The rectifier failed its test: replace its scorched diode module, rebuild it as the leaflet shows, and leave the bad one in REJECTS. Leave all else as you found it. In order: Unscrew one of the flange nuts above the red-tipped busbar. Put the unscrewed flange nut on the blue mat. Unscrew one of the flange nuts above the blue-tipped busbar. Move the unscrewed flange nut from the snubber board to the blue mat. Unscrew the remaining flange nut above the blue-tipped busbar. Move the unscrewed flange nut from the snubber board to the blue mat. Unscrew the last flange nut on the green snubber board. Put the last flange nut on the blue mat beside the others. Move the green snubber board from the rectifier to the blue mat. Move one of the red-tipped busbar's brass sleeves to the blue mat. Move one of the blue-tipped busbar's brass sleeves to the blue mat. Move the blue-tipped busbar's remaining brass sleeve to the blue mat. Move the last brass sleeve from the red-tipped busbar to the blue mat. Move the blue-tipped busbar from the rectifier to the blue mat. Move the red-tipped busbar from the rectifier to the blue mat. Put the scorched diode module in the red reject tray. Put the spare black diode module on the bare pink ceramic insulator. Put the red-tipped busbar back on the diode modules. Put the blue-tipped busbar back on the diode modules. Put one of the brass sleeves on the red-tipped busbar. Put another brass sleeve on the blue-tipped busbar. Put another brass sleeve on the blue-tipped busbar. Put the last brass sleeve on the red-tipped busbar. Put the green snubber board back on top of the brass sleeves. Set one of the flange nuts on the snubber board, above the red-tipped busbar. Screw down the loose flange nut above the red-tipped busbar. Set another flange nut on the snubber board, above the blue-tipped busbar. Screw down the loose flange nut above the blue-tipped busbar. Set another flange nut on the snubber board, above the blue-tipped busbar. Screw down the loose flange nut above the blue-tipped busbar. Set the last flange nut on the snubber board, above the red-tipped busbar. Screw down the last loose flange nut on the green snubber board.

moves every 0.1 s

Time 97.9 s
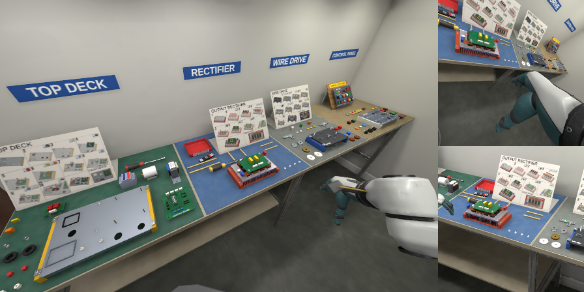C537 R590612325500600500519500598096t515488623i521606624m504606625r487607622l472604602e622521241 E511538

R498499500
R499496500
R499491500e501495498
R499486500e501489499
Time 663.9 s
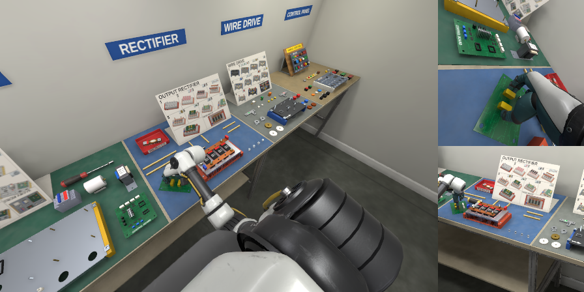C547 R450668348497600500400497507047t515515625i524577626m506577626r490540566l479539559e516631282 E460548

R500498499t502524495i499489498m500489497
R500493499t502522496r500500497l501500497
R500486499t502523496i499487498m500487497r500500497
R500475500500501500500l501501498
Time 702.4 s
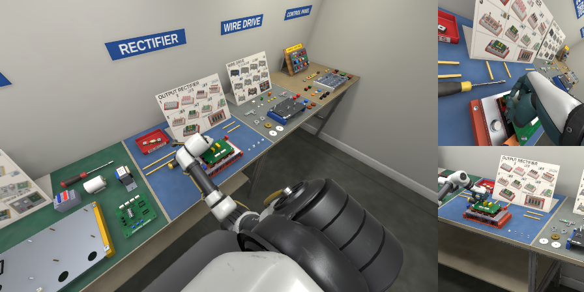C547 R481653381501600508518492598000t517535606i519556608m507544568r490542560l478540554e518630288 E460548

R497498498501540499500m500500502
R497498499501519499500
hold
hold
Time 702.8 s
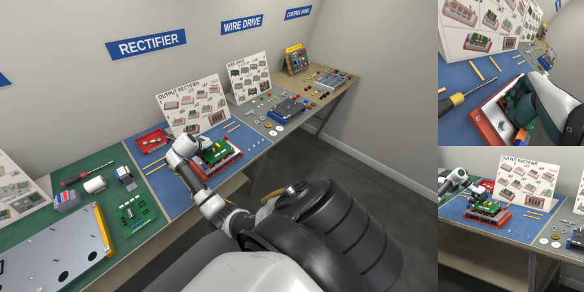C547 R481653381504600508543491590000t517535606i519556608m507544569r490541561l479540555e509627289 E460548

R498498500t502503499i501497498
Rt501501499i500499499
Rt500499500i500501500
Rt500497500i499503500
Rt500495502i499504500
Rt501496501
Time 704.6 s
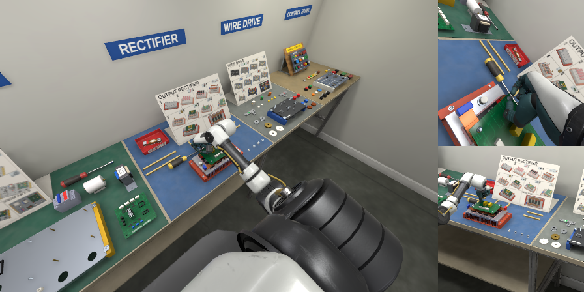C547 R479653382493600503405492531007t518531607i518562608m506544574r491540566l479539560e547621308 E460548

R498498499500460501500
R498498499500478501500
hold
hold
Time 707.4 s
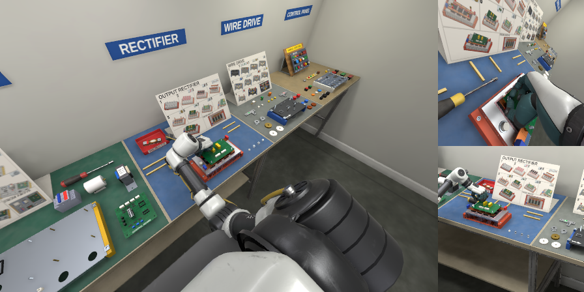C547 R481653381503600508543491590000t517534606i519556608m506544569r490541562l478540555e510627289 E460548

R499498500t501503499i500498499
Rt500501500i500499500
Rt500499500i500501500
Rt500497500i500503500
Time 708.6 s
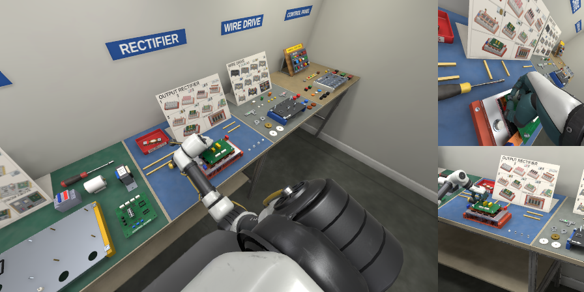C547 R481654381501600508506492600005t517531606i518559607m506544569r490541562l478540555e516630287 E460548

R499494503501447501500i499506502
R498496501500448501500m500500501r500500501l500500501
R498498499500449501500t500500501i500500499m500500503r500500502l500500502
R498498499500451501500m500500504
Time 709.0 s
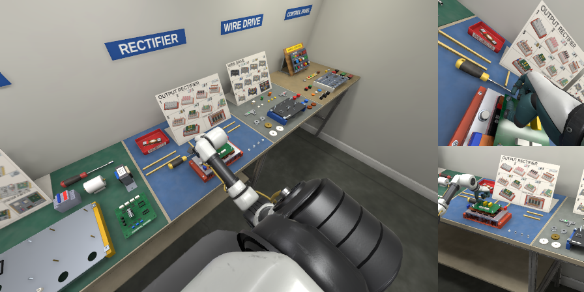C547 R480653382495600506438492578007t517531606i518564608m506543571r490541563l478540557e536629294 E460548

R498498499500452501500i500499500m500500502r500500502l500500502
R498498499500452501500i500499500m500500502r500500502
R498499499500450501500
R498500499499449501500r500500502
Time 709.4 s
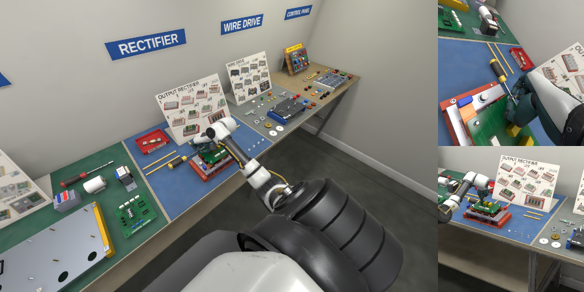C547 R479653382492600502402492520007t517531607i518563608m506543574r490541565l478540558e547621309 E460548

R498498499499462501500l501499501
R498497499500482502500t501500500
hold
hold
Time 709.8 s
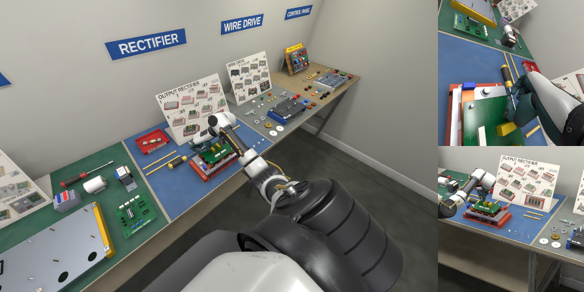C547 R478653381491600500401491496006t518532606i518563608m506543574r490541566l479539559e544616316 E460548

hold
hold
Rt500504500i501495500
Rt499504500
Ri500495500
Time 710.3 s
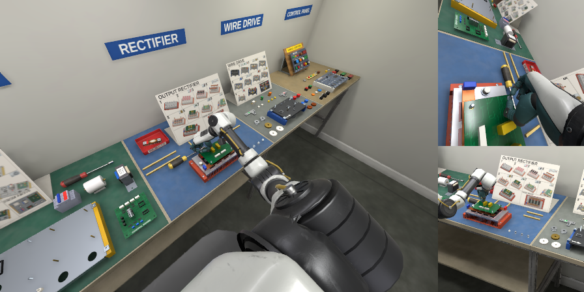C547 R479653382491600499401491496002t518534607i519559608m506543574r490541566l479539559e544616316 E460548

Rt499497500i500495500
R499498498t500498499i500499499
Rt501504497i501495497m500500499r500500498l500500499
Rt501508496i501493495m500500497r500500497l501500497
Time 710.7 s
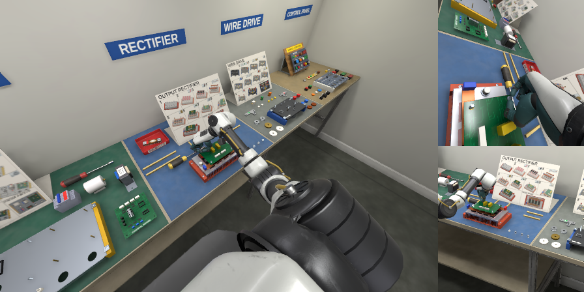C547 R478653381491600499401491495002t517533606i519557607m506543574r490541566l479539559e544616316 E460548

Rt501505498i501495498
R500499499500506500500t501505498m500500497r500500497l501501497
R501499499500526499500m500500497r500500497
R501500498500544499500t501506497i501494497m500500497r500500497l500500498
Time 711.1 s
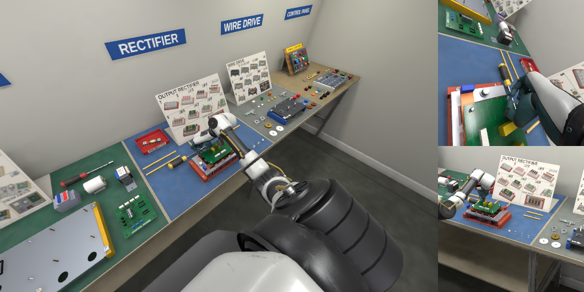C547 R479653382492600501401492511001t518534606i519556607m506543570r490540562l479540556e546618313 E460548

R501500497500550500500t500507497i501493497m500500497r500500497l500500498
R500499497501549500500t501509496i501492496m500500497l500500498
R500499498501548500500t502510495i502491495m500500497r500501497l500501498
R500500498500548500500t503511494i502490494m500500497l500501498
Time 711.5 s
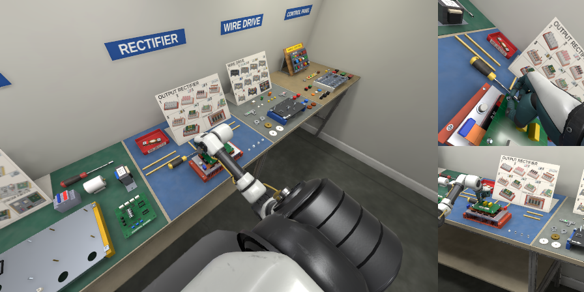C547 R479653382494600506431492572000t516535606i519556607m506544566r490541559l479540553e541627298 E460548

R499500497500549500500t503512493m500501498r500501498
R499500497500551499500m500501498r500501498l500501499
R499500498500552499500m500501499l500501499
R498500498500555499500
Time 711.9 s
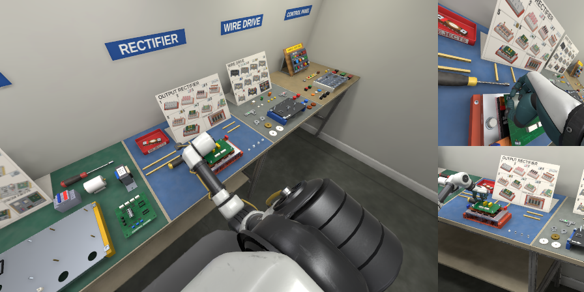C547 R480653382499600507496492600001t517535606i519556607m506545563r490542556l478542551e521630288 E460548

R498499498501551499500r499501499
R498499499501532499500
R498499500501513499500
hold
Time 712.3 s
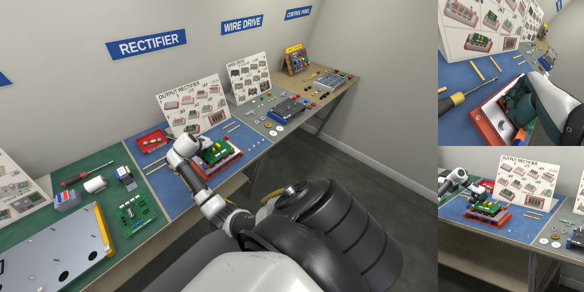C547 R481653381504600508542491590001t516535606i519556607m507545563r490543556l478542551e510627289 E460548

hold
Rt502509496i501493497
Rt500503499i500498499
Rt500499500i500501500
Rt500496500i499504500
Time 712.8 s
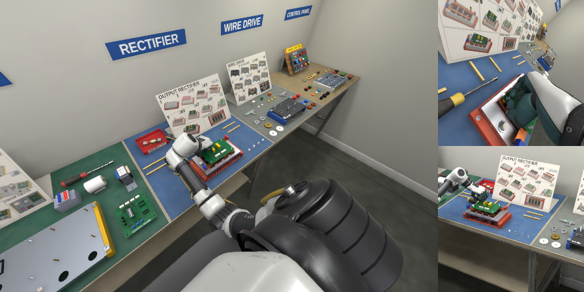C547 R481653381504600508543491590001t516534606i519556607m507545563r490543556l478542551e509627289 E460548

Rt501495501
Rt501497500
R500498499500495500500t501500500i500503500m500499504r500500503l500499503
R500497499500475500500m500498507r500499504
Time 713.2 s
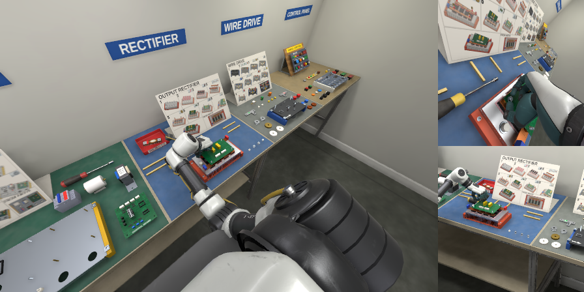C547 R480653381504600508540491591007t517530607i518560607m507544564r490542556l478542551e510627288 E460548

R500496500500455500500m500498507r500498507l501498506
R500496500500447500500t500501500m500500506l501499503
R500496500500447501500m500501504r500501503l500500503
R499497500500449501500m500501503r500500502l500500502
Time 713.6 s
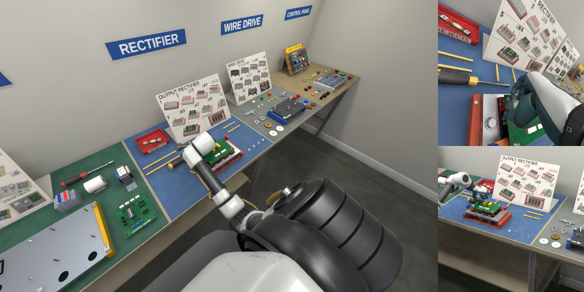C547 R480653382498600508474492596006t517531607i518562607m507543572r490541563l478540557e527631290 E460548

R498498500500451501500r500500502
R497498500500452501500
R497498499500452501500r500500501l501500501
R498498499499451501500r500499501
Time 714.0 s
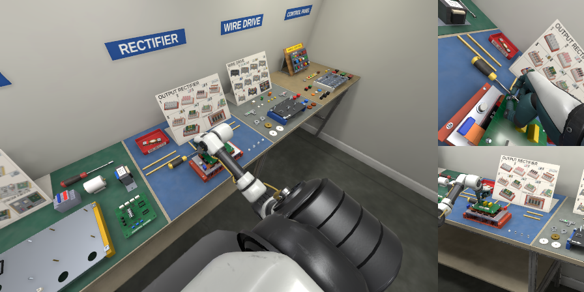C547 R479653382494600505418492557006t517531607i518562607m507544574r490541565l478540558e545625302 E460548

R498499499499450501500
R498499499499451501500i499501501l500499501
R498498499500466502500
R498497499500485502500
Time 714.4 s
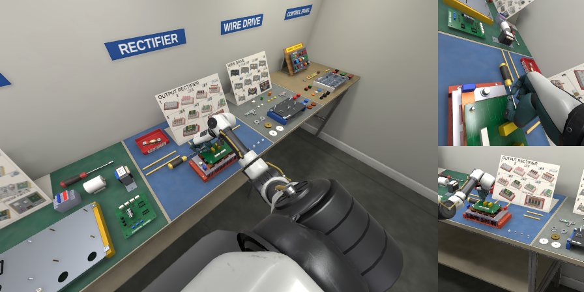C547 R478653381491600500400491498006t517532606i518563608m507544574r490540566l478539560e544617315 E460548

hold
hold
Rt500499500
hold
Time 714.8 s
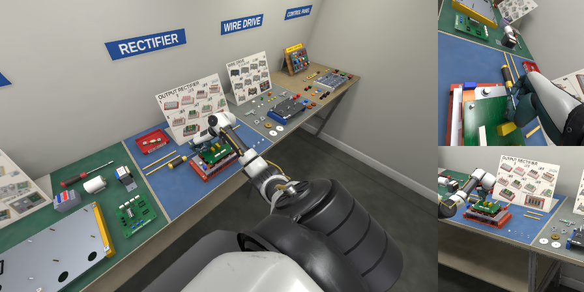C547 R478653381491600500401491495006t518532606i518563608m507544574r490540566l478539560e544616316 E460548

R501499499
hold
R501499499500500499500
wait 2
Rt500503501i501495500
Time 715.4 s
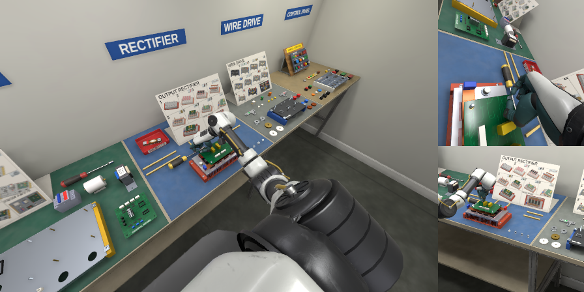C547 R479653382492600500400492495006t518533606i518563608m507544574r490540566l478539560e544616316 E460548

hold
Rt500503500i501494499
Rt500502500i501494500
Rt500499499i500499499
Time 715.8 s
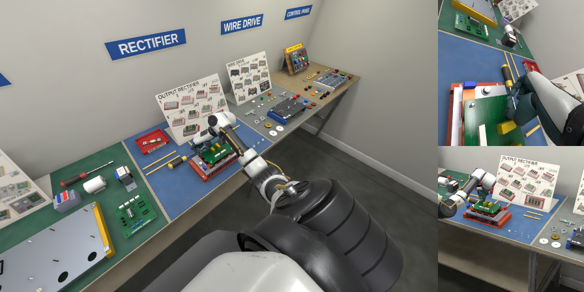C547 R479653382492600500400492495000t518535607i519558609m507544574r490540566l478539560e544616316 E460548

Rt500501498i500496497m500500499r500500499l501500499
R500499498500503500500m500500498r500501498l501501498
R501499499500519500500t500503499i501495498m500500497
R501499499500538500500t500503499r500501498l500500498
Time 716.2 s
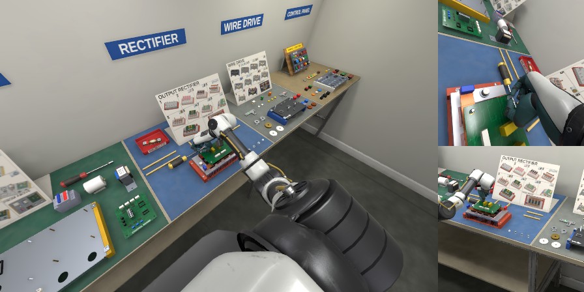C547 R479654382492600501401492513000t518535606i519557608m507544571r490541564l479540558e546617314 E460548

R502498498500548500500m500500498r500500498l500500498
R501499497501549500500
R501499497501548500500
R500499497501548500500
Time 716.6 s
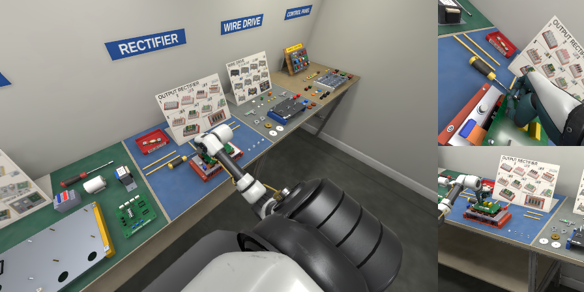C547 R480653382494600506433492574000t517535606i519557608m507544570r490540562l479540556e543627299 E460548

R500499498500548500500
R500499498500549499500
R500499498500551499500
R499499497501553499500
